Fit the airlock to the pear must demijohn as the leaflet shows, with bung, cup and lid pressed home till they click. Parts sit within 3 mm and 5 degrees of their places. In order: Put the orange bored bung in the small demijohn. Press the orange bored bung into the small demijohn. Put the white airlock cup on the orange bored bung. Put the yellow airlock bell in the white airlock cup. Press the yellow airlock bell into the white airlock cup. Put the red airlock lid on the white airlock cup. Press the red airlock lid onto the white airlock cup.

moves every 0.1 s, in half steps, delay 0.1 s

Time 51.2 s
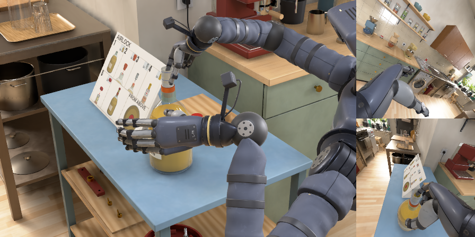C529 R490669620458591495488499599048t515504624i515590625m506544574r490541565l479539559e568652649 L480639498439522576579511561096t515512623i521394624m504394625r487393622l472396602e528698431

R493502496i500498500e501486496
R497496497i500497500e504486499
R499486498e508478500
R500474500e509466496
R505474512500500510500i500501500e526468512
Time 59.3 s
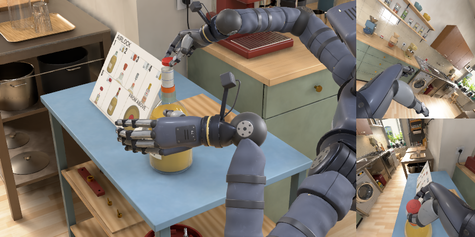C529 R490662633434572480471500596026t515518624i515572625m506545563r490543556l478542551e593647664 L479639498438522576579510561096t515512623i521394624m504394625r487393622l472396602e528698431

hold
hold
R502500500
hold
R502506499500500502500
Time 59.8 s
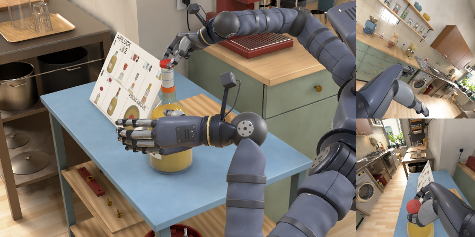C529 R488663631433572479471500596026t515518624i515572625m506545563r489543557l478542552e591647663 L480639498439522576579511561096t515512623i521394624m504394625r487393622l472396602e528698431

R502510499499500504500
R502512500499500504500
R502512500
R500512500
R500510500
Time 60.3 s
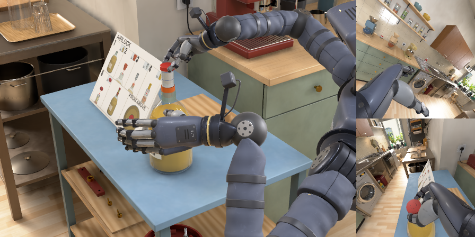C529 R488666631432570479470500596026t515518624i515572625m506545563r489543557l478542552e592649664 L480639498439522576579511561096t515512623i521394624m504394625r487393622l472396602e528698431

R500506500
hold
hold
R500502500t500506499i501494499
R500504500t500502500i500498500
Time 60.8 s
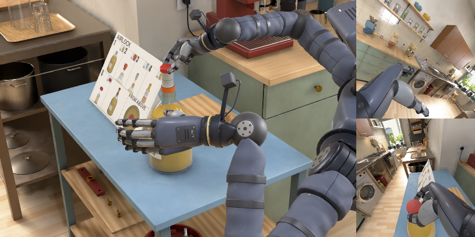C529 R488667631432570479470500596026t515518624i515572625m506545563r489543557l478542552e591650664 L479639498439522576579511561096t515512623i521394624m504394625r487393622l472396602e528698431

Rt500499500i500501500
Rt500498500i500502500
R500500500t500497500i500503500
R500494500t500496500i500504500
R500482498t500492500i500510500m500499505r500500503l500500502
R504474491t500495500m500498507r500498506l500500503
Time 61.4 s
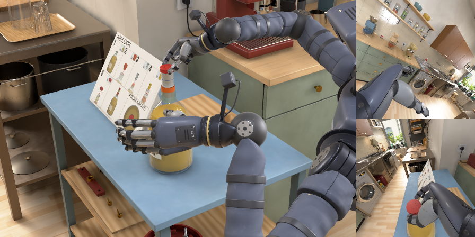C529 R488667631432570479470500596031t515514625i515576626m506545563r489543557l478542552e591650664 L479639498439522576579511561096t515512623i521394624m504394625r487393622l472396602e528698431

R509478473m500498508l500499504
R513488456m500500506r500500503l501498505
R512498458m500501504r500500502
R509504471r500500502l500500502e493492494
R505510487m500500502l500500502e499496498
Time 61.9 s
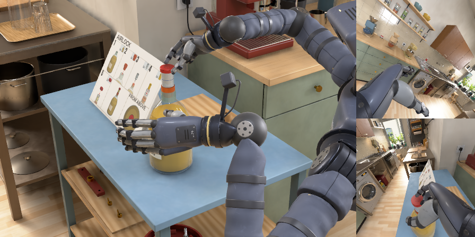C529 R491663623432570479471500596040t515509624i515584626m506543573r490541563l479540558e589647662 L479639498439522576579510561096t515512623i521394624m504394625r487393622l472396602e528698431

R501516496m500500501r500500502e498502500
R498522500
R496528499r500499501l501499501
R494536501
R489542502
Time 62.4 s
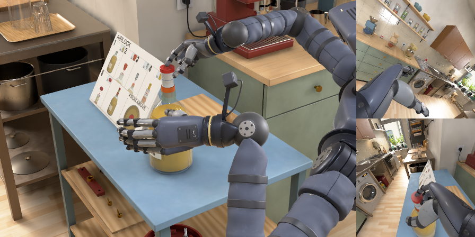C529 R492665621430569480471498596040t515509624i517586626m506543574r490541566l479539560e588647662 L480639497438522576579511561096t515512623i521394624m504394625r487393622l472396602e528698431

Ri497498500
R487540501
hold
Ri495497500
R487534503t500495500i493502500
R489524503t500486500i492512500
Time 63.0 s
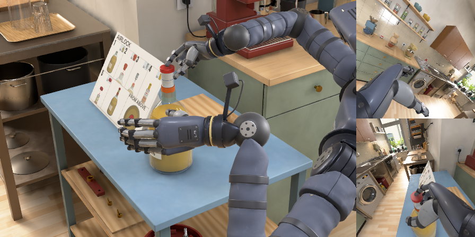C529 R492666621429568482472496596041t515509624i519586625m506543574r490540566l479539560e588648662 L481639497438522576579511561096t515512623i521394624m504394625r487393622l472396602e528699431

R489510503t500486500i491515499
R490500506i491517497
R498488510i492515495
R518472512494500501500t500499500i495509496e519486505
R538458513494500507500i501502500e541486516
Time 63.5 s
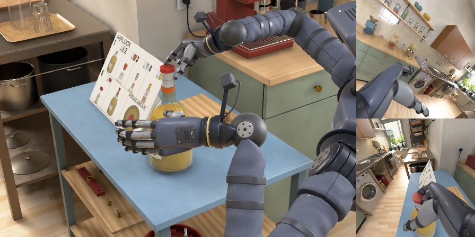C529 R491664621432570480470499596063t515495624i510602624m506543574r490540566l479539560e588647662 L479639498439522576579510561096t515512623i521394624m504394625r487393622l472396602e528698431

R558452514494498515500i504496502
R569450521493500521500i504494503
R569454523492500523500
R563462521493500521500i501497501
R550470516494500515500i501498500
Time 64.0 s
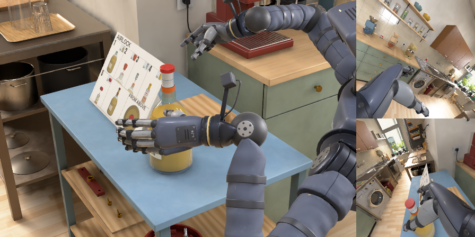C529 R504652625423559476471500596063t515494625i514602625m506544574r490540566l479539560e605647668 L480639498439522576579511561096t515512623i521394624m504394625r487393622l472396602e528698431

R535478508498500510500i501499500
R516488504
hold
hold
R500500500
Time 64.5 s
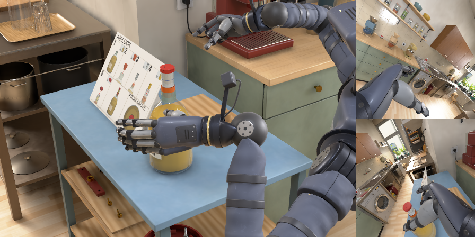C529 R514646629417550475471500596062t515494625i515599625m506544574r490540566l479539560e613649671 L480639498439522576579511561096t515512623i521394624m504394625r487393622l472396602e528698431

R498502500t500504500i500496500
R483512502501500494500t500512500i500488500
R466524506503500486500i500488500
R451534507508500477500t500510500i500489500e456486487
R441540506509500471500t500503500i500496500e445482482
